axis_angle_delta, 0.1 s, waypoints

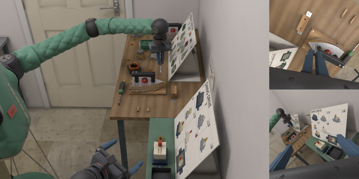R 709 -487 318, 61 76 -22, 71 -65 -27, 110. L 894 262 205, 1 0 -100, -98 -18 -1, 8. Base. Camera 756 -1247 1151, -1 80 -60, 100 -3 -5

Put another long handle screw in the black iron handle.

right position: 0.0 -0.1 0.0; rotation: -0.83 -0.43 -0.37 0.1
left position: -3.5 3.1 -0.4; rotation: -0.54 0.58 -0.61 0.7; gripper: 0.0
base: 0.0 0.0 -0.1
